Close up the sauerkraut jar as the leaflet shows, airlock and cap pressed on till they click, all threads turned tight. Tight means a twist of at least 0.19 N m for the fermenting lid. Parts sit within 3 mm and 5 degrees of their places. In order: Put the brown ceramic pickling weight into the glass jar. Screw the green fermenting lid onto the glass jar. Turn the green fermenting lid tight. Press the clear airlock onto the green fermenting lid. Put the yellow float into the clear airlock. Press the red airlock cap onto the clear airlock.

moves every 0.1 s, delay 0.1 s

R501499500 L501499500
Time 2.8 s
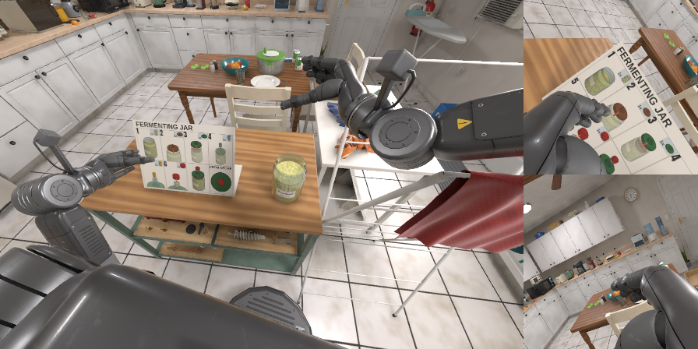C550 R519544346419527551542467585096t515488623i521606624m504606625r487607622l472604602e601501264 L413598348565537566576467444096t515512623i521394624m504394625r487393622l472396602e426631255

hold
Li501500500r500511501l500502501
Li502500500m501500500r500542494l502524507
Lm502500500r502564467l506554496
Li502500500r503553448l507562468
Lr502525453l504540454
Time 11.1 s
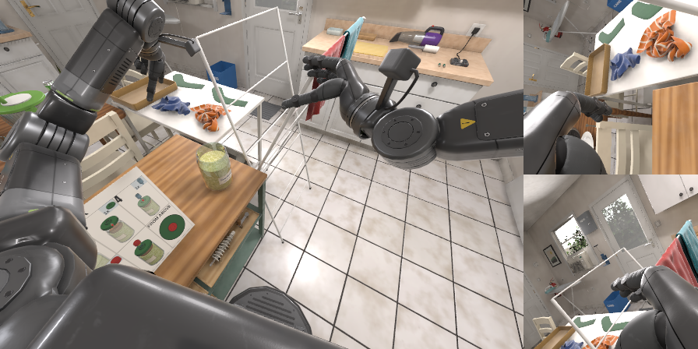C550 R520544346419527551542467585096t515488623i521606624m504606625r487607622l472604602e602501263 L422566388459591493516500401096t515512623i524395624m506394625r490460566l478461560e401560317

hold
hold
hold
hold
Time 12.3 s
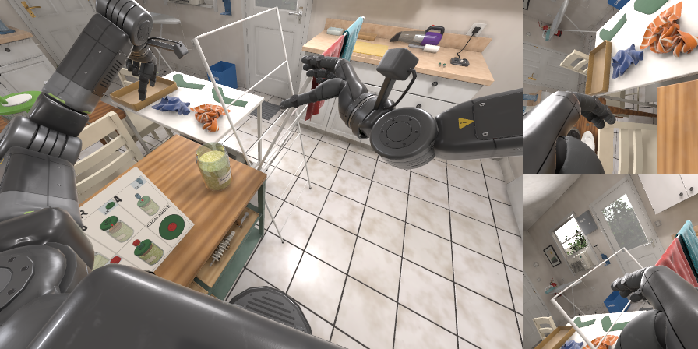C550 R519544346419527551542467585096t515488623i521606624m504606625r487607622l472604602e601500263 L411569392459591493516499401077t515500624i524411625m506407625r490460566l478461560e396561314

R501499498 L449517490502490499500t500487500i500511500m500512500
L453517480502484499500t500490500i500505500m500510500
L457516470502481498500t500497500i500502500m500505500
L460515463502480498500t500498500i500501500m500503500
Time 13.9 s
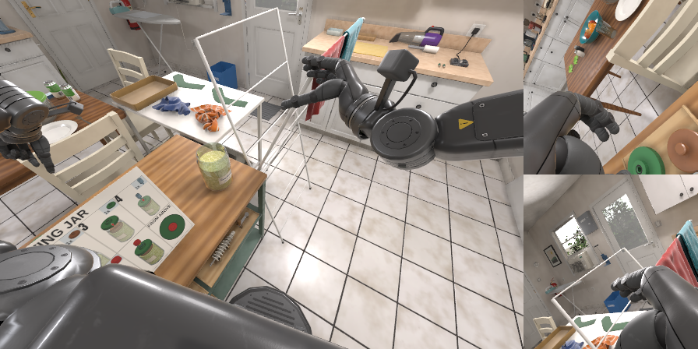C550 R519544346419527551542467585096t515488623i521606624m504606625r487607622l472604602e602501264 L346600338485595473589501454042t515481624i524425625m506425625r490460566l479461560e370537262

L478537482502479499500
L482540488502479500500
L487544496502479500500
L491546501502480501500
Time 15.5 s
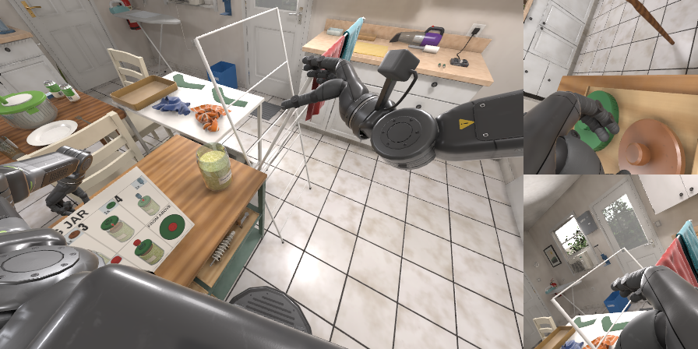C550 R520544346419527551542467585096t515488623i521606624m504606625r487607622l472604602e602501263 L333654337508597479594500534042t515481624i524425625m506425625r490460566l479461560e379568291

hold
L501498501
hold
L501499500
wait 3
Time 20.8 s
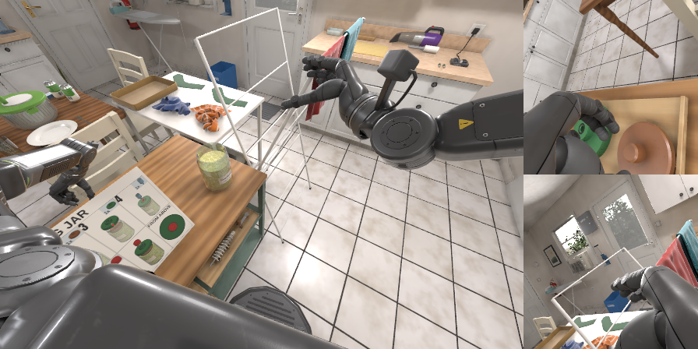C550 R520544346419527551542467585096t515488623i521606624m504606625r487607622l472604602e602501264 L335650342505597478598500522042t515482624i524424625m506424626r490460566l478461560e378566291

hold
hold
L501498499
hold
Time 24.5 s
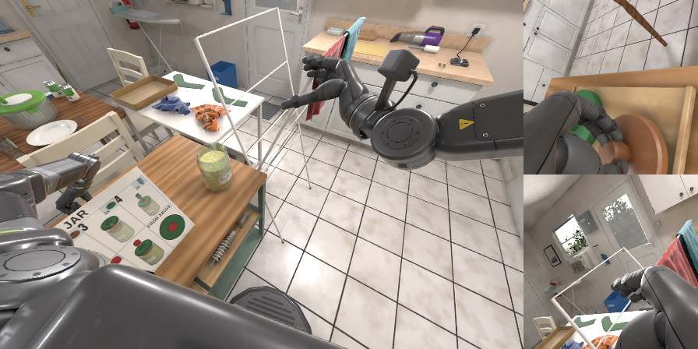C550 R520544346419527551542467585096t515488623i521606624m504606625r487607622l472604602e602501263 L334661338507597479595500530019t515470624i524438625m506435626r490459558l478459552e382573293

L508476525500508500500e504494510
L512474540500511500500t502472489r499498499
L515472547500513500500
L518470550500515500500
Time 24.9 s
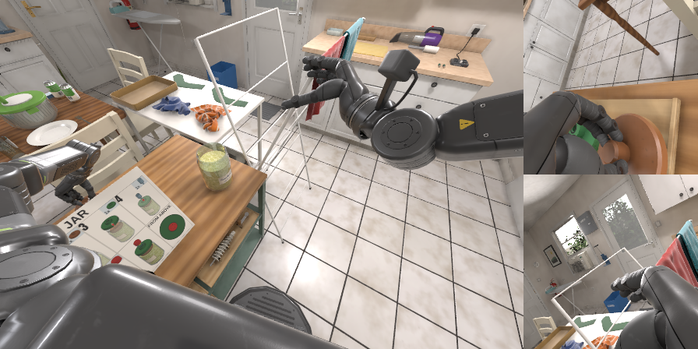C550 R520544346419527551542467584096t515488623i521606624m504606625r487607622l472604602e602501263 L336652348505597478598499521019t516470624i524437625m506435626r490458556l478458551e383570296

L521470549500516501500
L527470543501517501500
L534469538501518500500
L540470529501519500500
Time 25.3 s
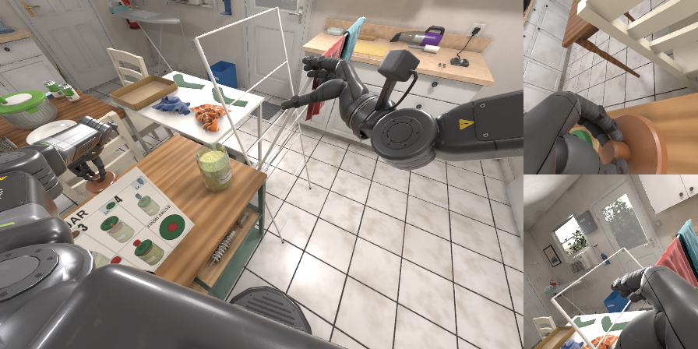C550 R520544346419527551542467585096t515488623i521606624m504606625r487607622l472604602e602501263 L344641367500597477600500499019t515470624i524437625m506435626r490457556l478458551e388569304

L544471522501520500500
L549472515501521500500e491487494
L553473511500521500500e492486492
L556474509500521499500
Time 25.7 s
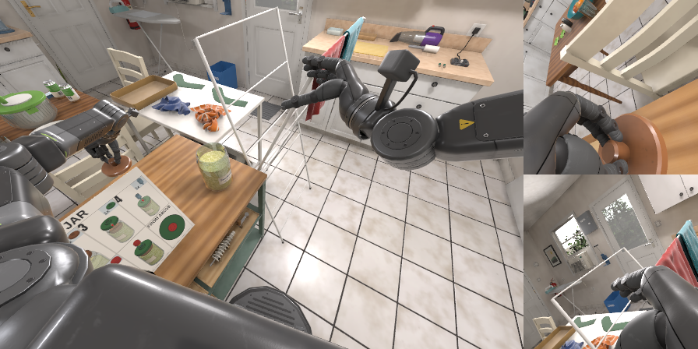C550 R520544346419527551542467585096t515488623i521606624m504606625r487607622l472604602e602501263 L360630377494598479596500472019t515470624i524437625m506435626r490457556l478458551e386565302

L557473508500521499500
L557473508500521499500
L556474508500521500500
L557477507500521499500
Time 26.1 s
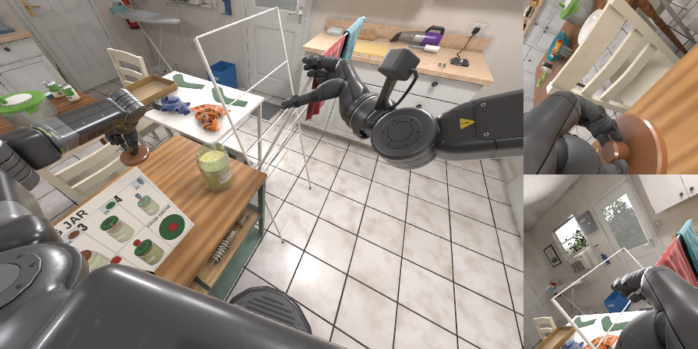C550 R519544346419527551542467585096t515488623i521606624m504606625r487607622l472604602e602501263 L382620381488598482584500445019t515470624i524437625m506435626r490457556l478458551e384561301

L557480506500520499500
L558484505500521499500
L558488504500521500500
L559492503500521500500e512499514
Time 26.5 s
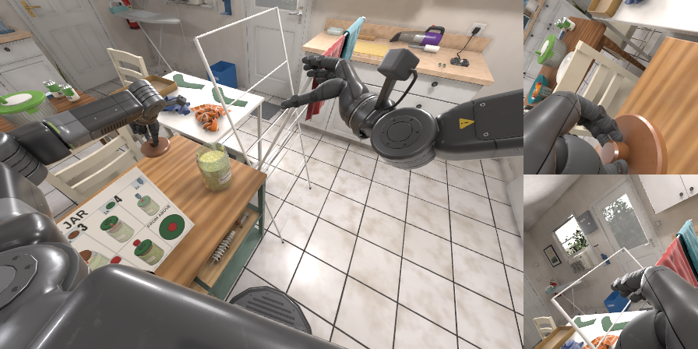C550 R519544346419527551542467585096t515488623i521606624m504606625r487607622l472604602e602501263 L405613385484598486564500423019t515470624i524437625m506435626r490457556l478458551e387561304

L561496502500521500500
L562500501500520499500
L561504500500520499500
L558507499501519499500
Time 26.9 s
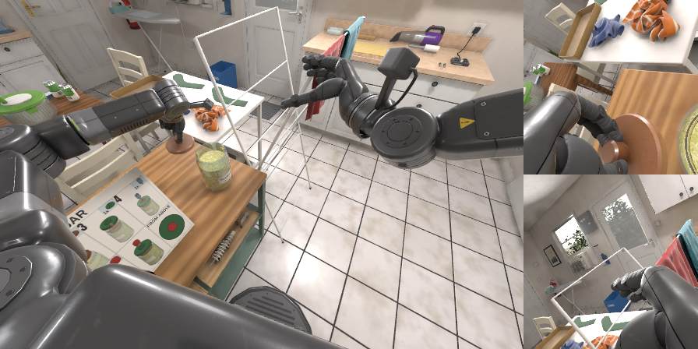C550 R519544346419527551542467585096t515488623i521606624m504606625r487607622l472604602e602500263 L428612386480598491540500408019t515470624i524437625m506435626r490457556l478458551e392561310

L552508498501517499500
L539506498500513500500
L525503498500508500500
L512500498e504499503
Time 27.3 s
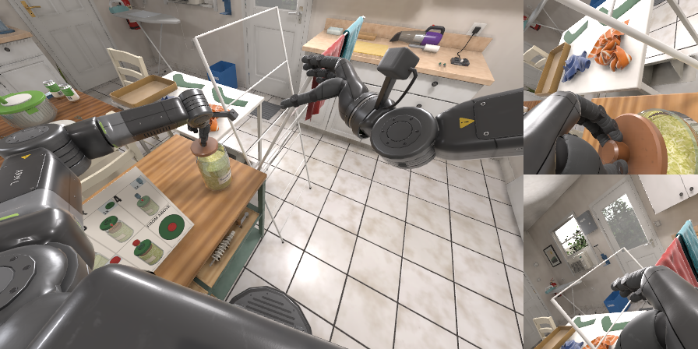C550 R519544346419527551542467585096t515488623i521606624m504606625r487607622l472604602e601500263 L448616386479598496517500401019t515470624i524437625m506435626r490457556l478458551e399565316

L505499498e501497501
hold
hold
L500497499500501500500
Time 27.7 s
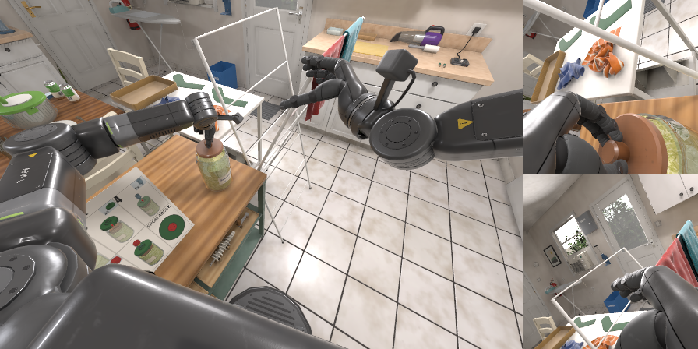C550 R519544346419527551542467585096t515488623i521606624m504606625r487607622l472604602e601500263 L451617386480598497514500401019t515470624i524437625m506435626r490457556l478458551e400565317

hold
hold
hold
hold
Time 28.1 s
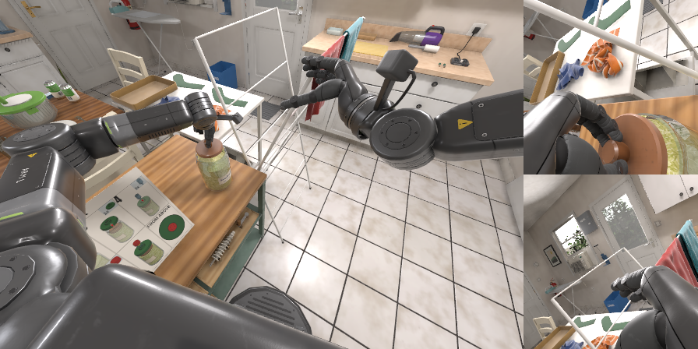C550 R519544346419527551542467585096t515488623i521606624m504606625r487607622l472604602e601500263 L451617386480598497513500401019t515470624i524437625m506435626r490457556l478458551e400565316

hold
L501497498
hold
hold
Lt501473489
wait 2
L502502498500500502500
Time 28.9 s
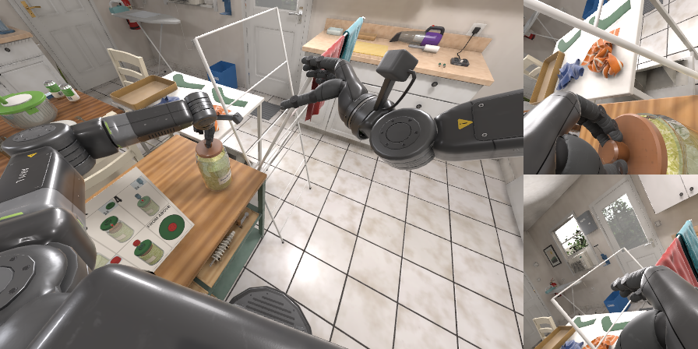C550 R519544346419527551542467585096t515488623i521606624m504606625r487607622l472604602e601501263 L451617386480598497513500401019t515470624i524438625m506435626r490457556l478458551e400565316

L502508498500500503500
L502515499
L501519499
L502521499
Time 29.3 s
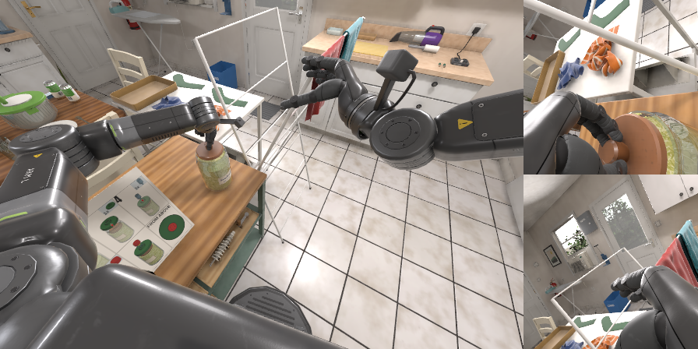C550 R519544346419527551542467585096t515488623i521606624m504606625r487607622l472604602e601501263 L451621386477597497513500401019t515470624i524438625m506435626r490457556l478458551e401566317

L501522498
L501517499
L500513498
L501508499
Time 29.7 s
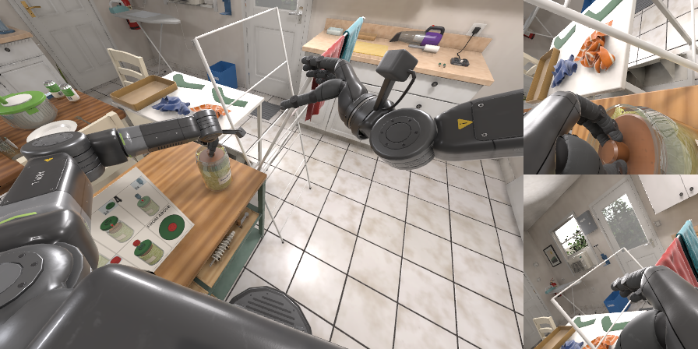C550 R519544346419527551542467585096t515488623i521606624m504606625r487607622l472604602e601500263 L452630386477597497513500401019t515470624i524438625m506435626r490457556l478458551e402570317

L501506498
L501501499
hold
hold
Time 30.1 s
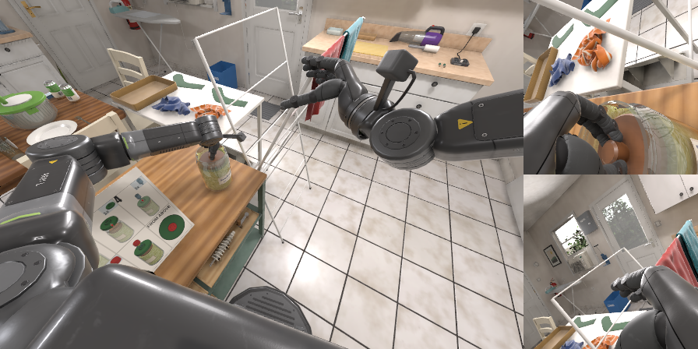C550 R519544346419527551542467585096t515488623i521606624m504606625r487607622l472604602e601500263 L452633386477597497513500401019t515470624i524438625m506435626r490457556l478458551e403572317

L501499499t501486496i499507498m500508497
L501498499t499500500i500501500m500501500
Lt500501500i500499500m500499500
Lt500501500i500498500m500498500
Lt500501500i500498500m500498500
L500497498t500502500i500497500m500497500
L500490498t500508499i500492500m500493499r500502504l500501503
L499482499t500502500i500497500m500499499r500501504
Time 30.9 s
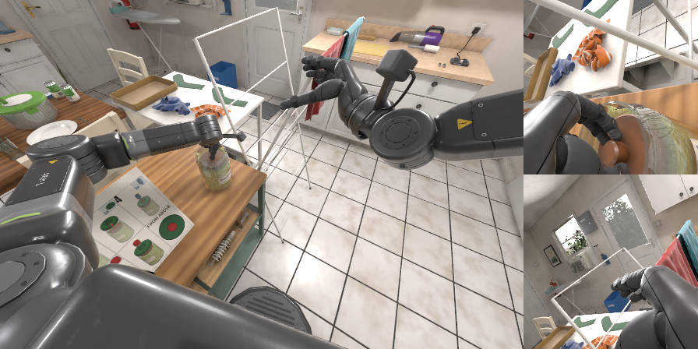C550 R519544346419527551542467585096t515488623i521606624m504606625r487607622l472604602e601501263 L452633386477597497513500401027t514474624i524434625m506431626r490457556l478458551e403572317

L494473499500498500500t500506500i500493500m500495499r500502507l501502506
L485469498500497500500t501508500i500490500m501492500l500501504e490486496
L468471497500494500500t501514500i500485500m501486500r500500504l500500503e480483488
L452475497501491499500r500500502l500500502e474485481
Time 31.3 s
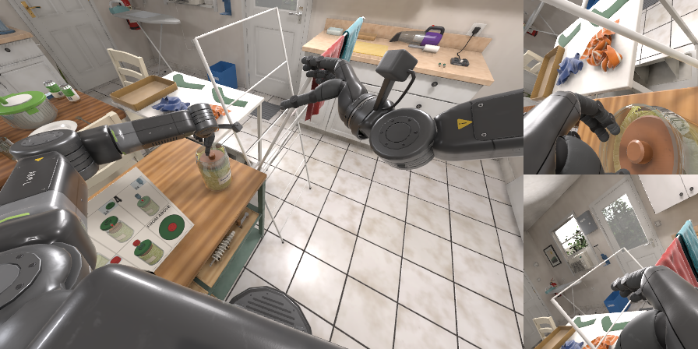C550 R519544346419527551542467585096t515488623i521606624m504606625r487607622l472604602e601501263 L448623386477597496516500401044t515482624i524424625m506423625r490459563l478460556e400568316

L443479496501490499500t500507500r500500502e471486476
L442481495500489498500
L443484493500489498500l501500501
L442487491501489499500r500501501
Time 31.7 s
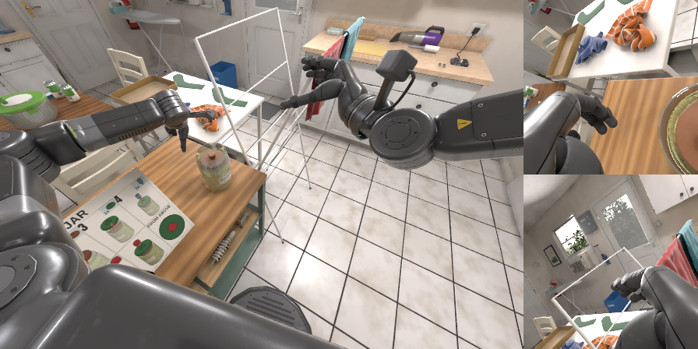C550 R519544346419527551542467585096t515488623i521606624m504606625r487607622l472604602e601501264 L426615385480598494530500405061t515491624i524415625m507415625r490459565l478460558e389562307

L442493486501488499500
L444500481501487499500r500501501l500501501
L445506476501485498500
L447511473502485498500
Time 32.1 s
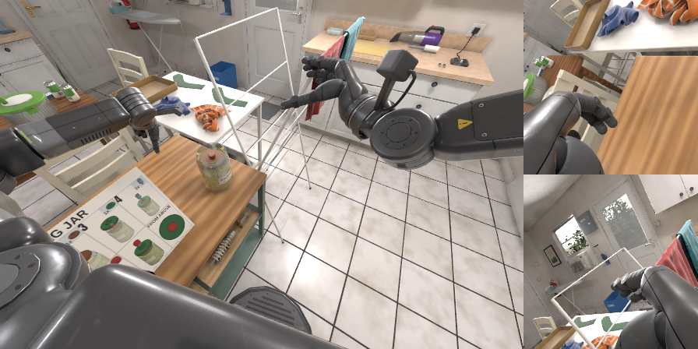C550 R519544346419527551542467585096t515488623i521606624m504606625r487607622l472604602e602501263 L402614379483598492546501411062t515492624i524415625m507415625r490460566l479461559e380559296

L449516471502485499500
L452519469502486499500
L453520469501486499500
L453520469501486499500
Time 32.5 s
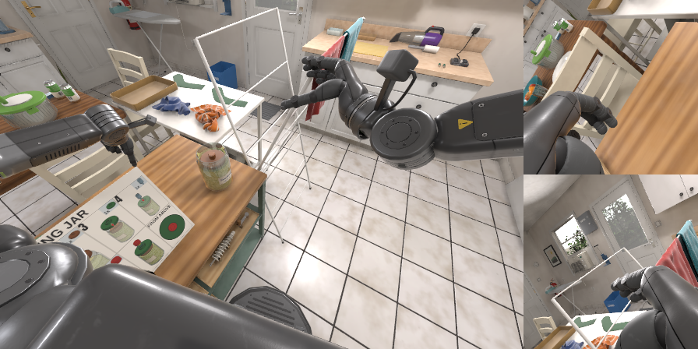C550 R519544346419527551542467585096t515488623i521606624m504606625r487607622l472604602e602501264 L382621368488599492563501422062t515492624i524415625m507415625r490460566l478461559e374555283

L452521469502485499500
L452521469502486498500
L453520469502486498500
L452520468501486499500e496495485
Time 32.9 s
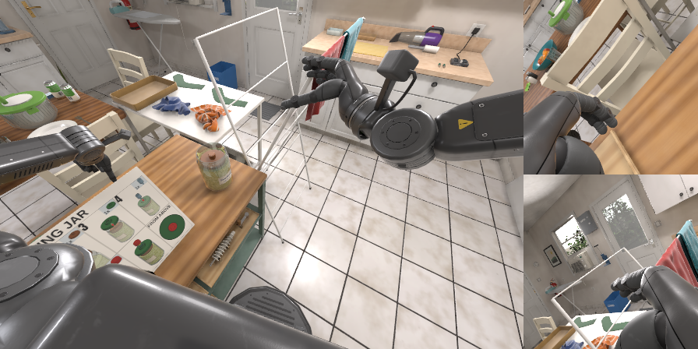C550 R519544346419527551542467585096t515488623i521606624m504606625r487607622l472604602e602501264 L363630356492599492577501436062t515492624i524415625m507415625r490460566l478461559e370550274

L454520468502486499500
L454520467502486499500
L455520464502485499500
L457519463502485499500
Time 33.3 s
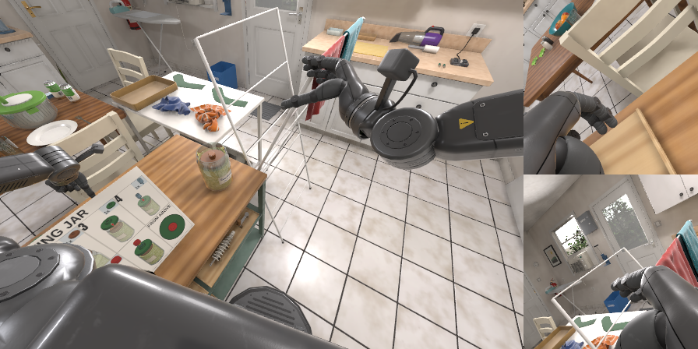C550 R519544346419527551542467585096t515488623i521606624m504606625r487607622l472604602e602501264 L344639343495600493588501453062t515492624i524415625m507415625r490460566l478461559e369548268

L459519462502484499500
L459518460502482499500
L461518459503480499500
L464517458503479500500
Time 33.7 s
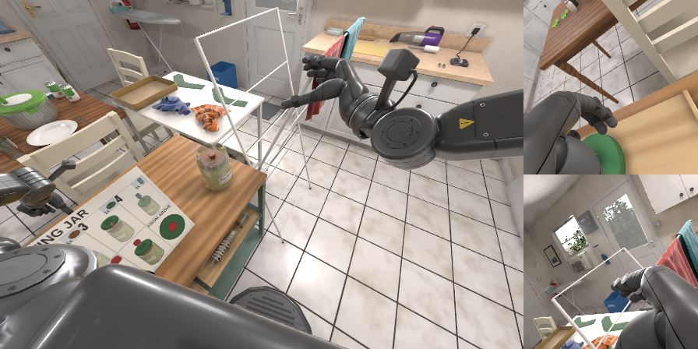C550 R520544346419527551542467584096t515488623i521606624m504606625r487607622l472604602e602501264 L327647328499600495597500475062t515492624i524415625m507415625r490460566l478461559e369546267

L466516458503479500500
L469515459503481500500
L475512465502485500500
L482508474501489500500
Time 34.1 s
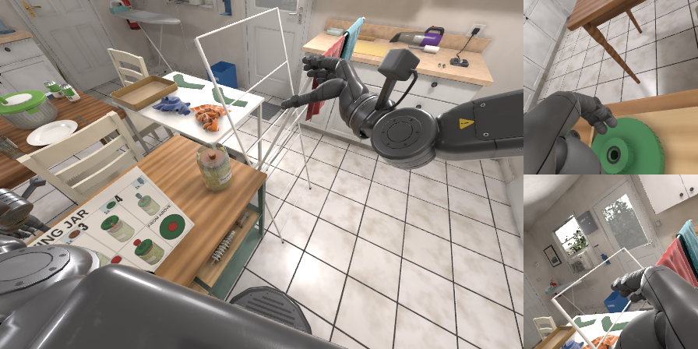C550 R520544346419527551542467584096t515488623i521606624m504606625r487607622l472604602e602501264 L313654311500600500600500502062t515492624i524415625m507415625r490460566l478461559e369547268

L491503486501494501500
L498500495500497501500
L502499500
hold
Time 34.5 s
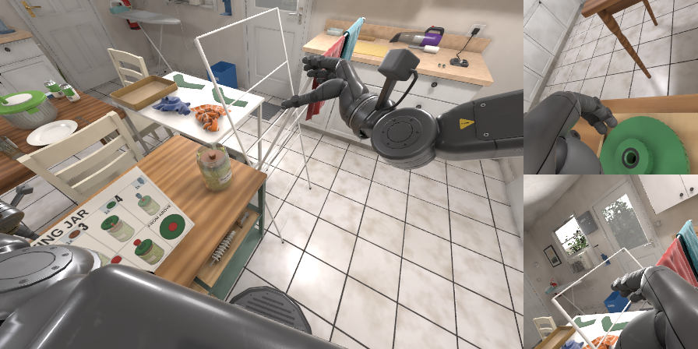C550 R520544346419527551542467584096t515488623i521606624m504606625r487607622l472604602e602501264 L310656306500600501599500510062t515492624i524415625m507415625r490460566l478461559e370548269

hold
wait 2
L502499501
hold
L502499501
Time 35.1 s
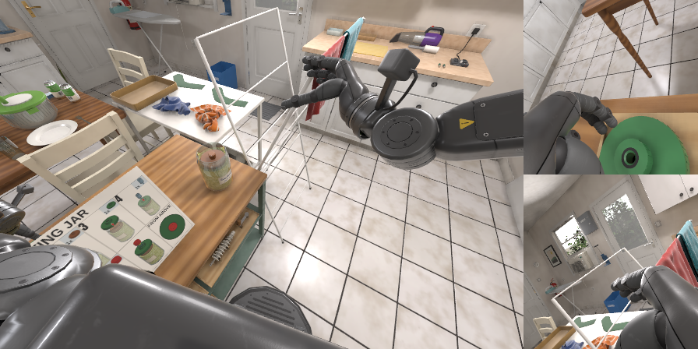C550 R520544346419527551542467584096t515488623i521606624m504606625r487607622l472604602e602501264 L310656307500600500599500510062t515491624i524415625m507415625r490460566l478461559e370548270

hold
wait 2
L501506500500501500500
L501513500
L501518500
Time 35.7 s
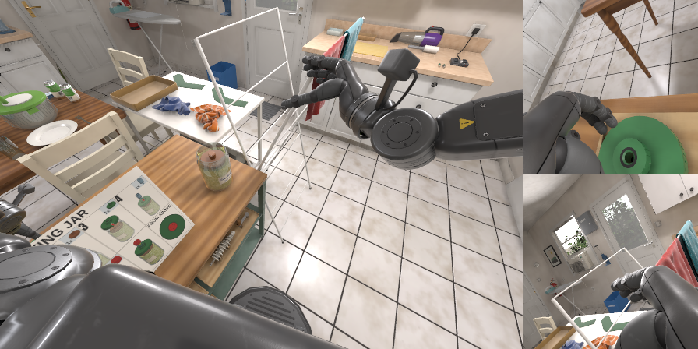C550 R520544346419527551542467584096t515488623i521606624m504606625r487607622l472604602e602501264 L310657307500600500600500510062t515491624i524415625m507415625r490460566l478461559e370549270

L501517500t500497500i500503500m500503500
L501514500t500491500i500509500m500508500
L501510500500500500500t500488500i500512500m500512500
Lt500497500i500504500m500505500
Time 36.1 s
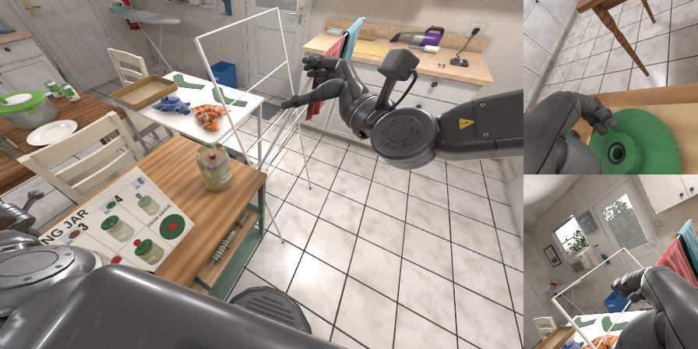C550 R520544346419527551542467585096t515488623i521606624m504606625r487607622l472604602e602501264 L310664307500600500600500509056t515489624i524418625m507418625r490460566l478461559e371554275

L501500499t500492499i499503500m500503499r500500499l501500499
Lt501481497i499507499m499507498r500500497l501499498
Lt502470492i498513497m499513496l501500497
L501499500t502471492i499514497m499514496r500500497l501500497
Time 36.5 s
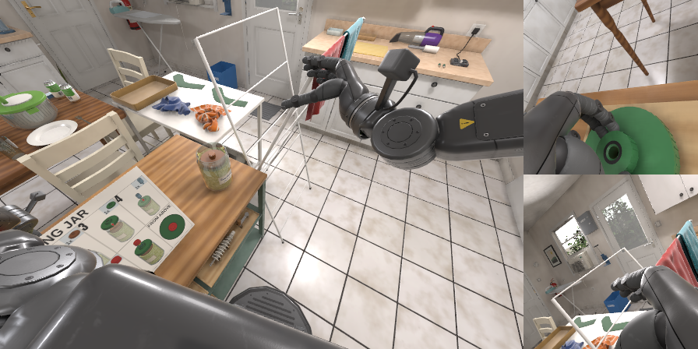C550 R520544346419527551542467584096t515488623i521606624m504606625r487607622l472604602e602501264 L310665307500600500600500509043t515482624i524424625m506423625r490460565l479461559e371555276

Lt502470491i498517496m500517495r500500497l501500498
Lr500500497l501500498
Lr500500497l500500498
Lr500500497l500500498
hold
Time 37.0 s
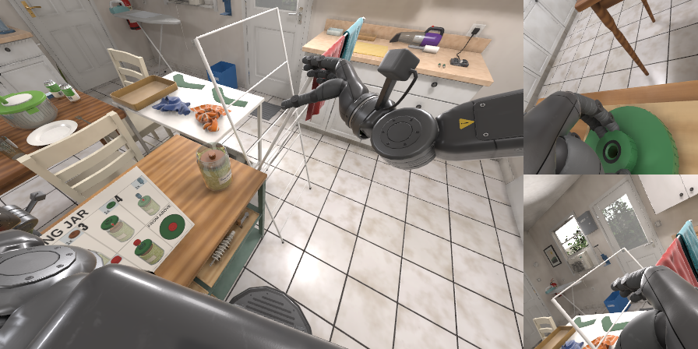C550 R520544346419527551542467584096t515488623i521606624m504606625r487607622l472604602e602501264 L309665307500600500600500509041t515480624i524425625m506423625r490460561l479461555e371555276

Lr500499498l500499498
L501498500
L501492500
L502485501r500499499l500499499
L504481507
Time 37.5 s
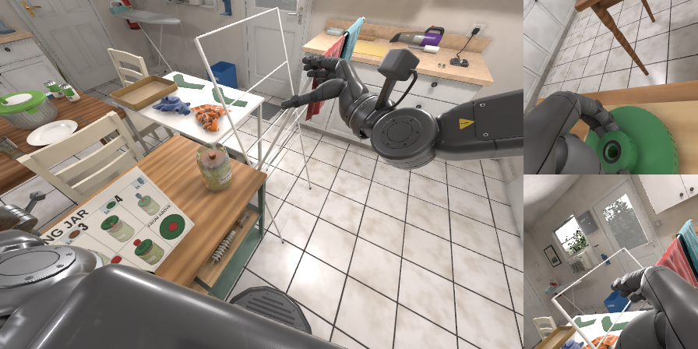C550 R520544346419527551542467585096t515488623i521606624m504606625r487607622l472604602e602501264 L310665307500600500600500509041t515480624i524425625m506424625r490460558l479460552e371555276

L508481516
L514486533r500499499l500499499
L519491546
R501500501 L522494555
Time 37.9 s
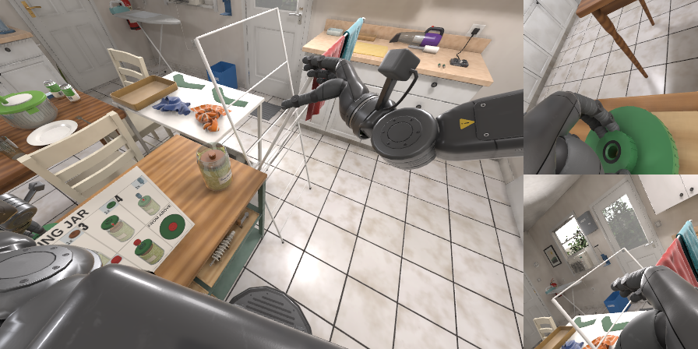C550 R520544346419527551542467584096t515488623i521606624m504606625r487607622l472604602e602501264 L312658313500600500600500510041t515480624i524425625m506423625r490459557l478459551e370552274

L522494555r499499499
L524493554
L526491553
L530488549e512511527
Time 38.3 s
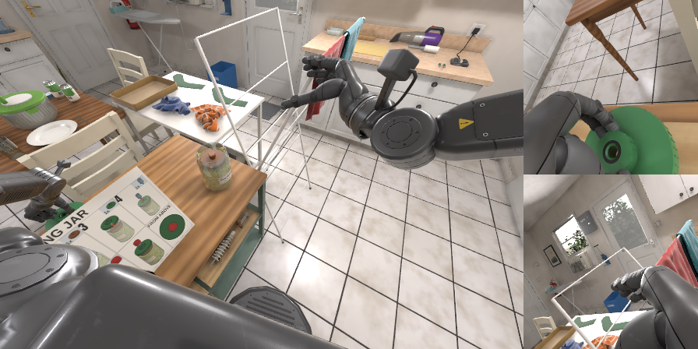C550 R519544346419527551542467585096t515488623i521606624m504606625r487607622l472604602e602501263 L321656335500600500600500509041t515480624i524425625m506424625r490458556l478458551e373558282

L535485546e513504525
L540481542500503500500
L544480535500506500500
L547478528500508500500
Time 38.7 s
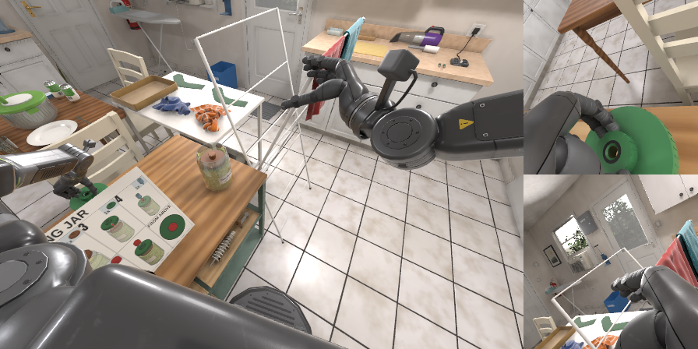C550 R520544346419527551542467584096t515488623i521606624m504606625r487607622l472604602e602501263 L334651354500600500600500508041t515480624i524425625m506424625r490458556l478458551e378561291

L549476522501509500500
L551473516500509500500
L552473512500508500500
L553472511500508500500
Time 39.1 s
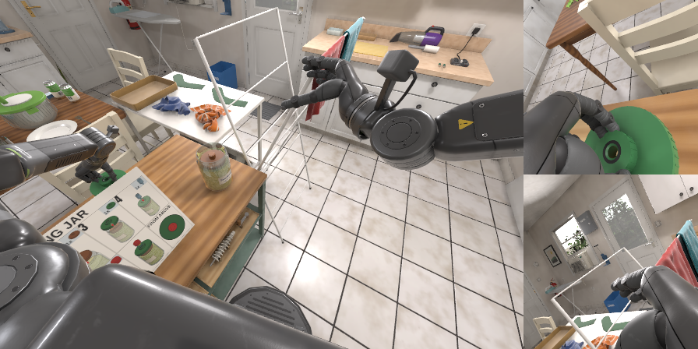C550 R519544346419527551542467585096t515488623i521606624m504606625r487607622l472604602e602501263 L353642364500600500600500496041t515480624i524425625m506424625r490458556l478458551e378558291

L553472510500508500500
L552472511500508499500
L553473511500508499500
L554472510500508500500
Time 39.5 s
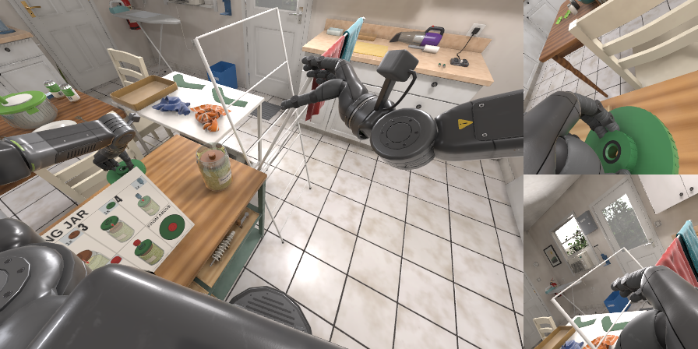C550 R519544346419527551542467585096t515488623i521606624m504606625r487607622l472604602e602501264 L374631369500600500599500486041t515480624i524425625m506424625r490458556l478458551e378557293

L553473510500508500500
L554475510500508500500e512495519
L554477511500508499500
L555480511500509500500
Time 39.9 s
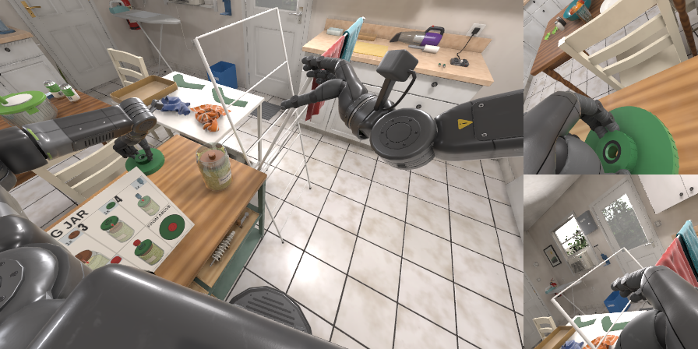C550 R519544346419527551542467585096t515488623i521606624m504606625r487607622l472604602e602501264 L395621373500600500597500474041t515480624i524425625m506424625r490458556l478458551e382556299

L557483512499509500500
L558488512499508500500
L559492512500507499500e529497530
L558497512500506500500e532500529
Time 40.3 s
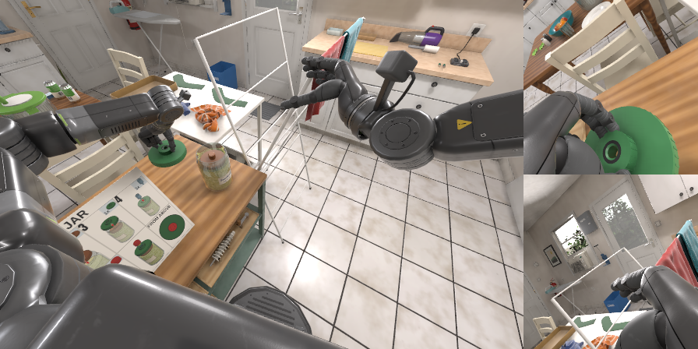C550 R519544346419527551542467585096t515488623i521606624m504606625r487607622l472604602e602501264 L418615378500600500593500463041t515480624i524425625m506424625r490458556l478458551e390556309

L558499513501506500500e534501528
L555503512500506500500e537504527
L548506511500505500500e534504522
L537505508500504500500
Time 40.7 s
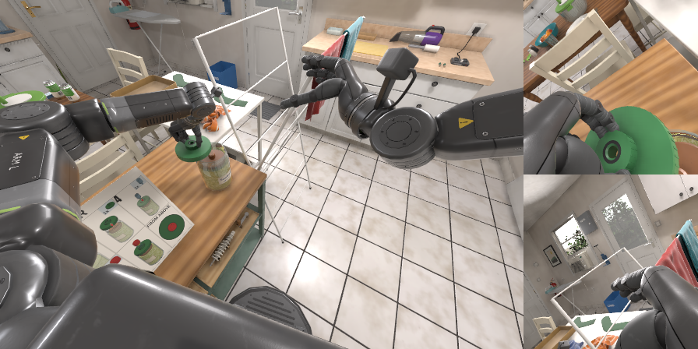C550 R519544346419527551542467585096t515488623i521606624m504606625r487607622l472604602e601500263 L440614383500600500590500455041t515480624i524425625m506424625r490458556l478458551e404555320

L524504504
L512501501
L504499499501501499500
L500498499
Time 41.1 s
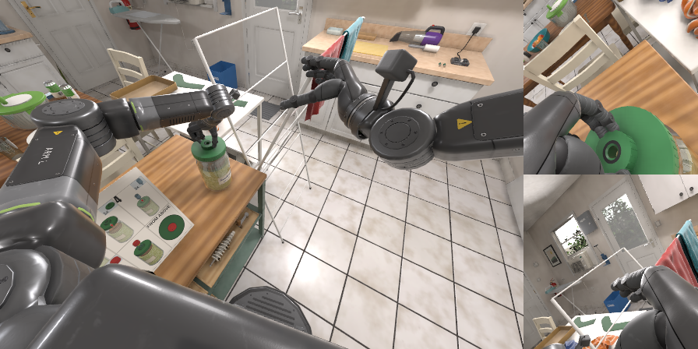C550 R519544346419527551542467585096t515488623i521606624m504606625r487607622l472604602e601500263 L451617386500600500588500452041t515480624i524425625m506424625r490458556l478458551e412557325

hold
hold
hold
hold
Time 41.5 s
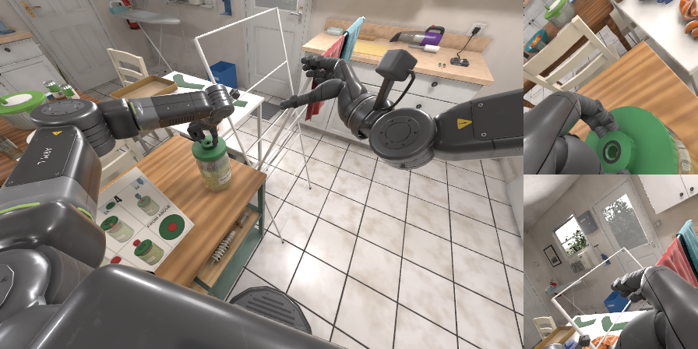C550 R519544346419527551542467585096t515488623i521606624m504606625r487607622l472604602e601500263 L451617386501600500587500452041t515480624i524425625m506424625r490458556l478458551e412557325

L500497498
hold
hold
hold
